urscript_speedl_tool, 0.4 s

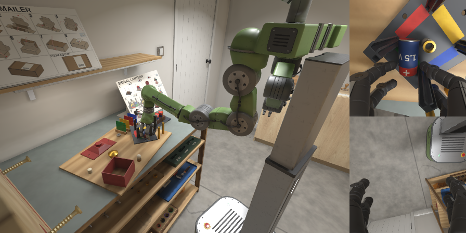R 695 546 1122, 0 100 0, -76 0 -65, 126, tips 18 -74 147, 18 74 147, -18 74 147, -18 -74 147. L -134 588 858, -5 100 -2, 37 4 93, 38, tips 18 27 147, 18 -27 147, -18 -27 146, -18 27 147. Base. Camera 635, 1 48 88, 100 -3 0

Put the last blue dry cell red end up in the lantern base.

speedl(in_tool([0.000, 0.000, 0.000, 0.00, 0.00, 0.00]), a=5) # right
rq_move(0) # right
set_thumb([0.000, 0.000, 0.000]) # right
set_index([0.000, 0.000, 0.000]) # right
set_middle([0.000, 0.000, 0.000]) # right
set_ring([0.000, 0.000, 0.000]) # right
speedl(in_tool([0.001, 0.002, 0.011, 0.00, 0.00, 0.00]), a=5) # left
rq_move(177) # left
set_thumb([0.000, 0.000, 0.000]) # left
set_index([0.000, 0.000, 0.000]) # left
set_middle([0.000, 0.000, 0.000]) # left
set_ring([0.000, 0.000, 0.000]) # left
set_base([0.000, 0.000, 0.000])
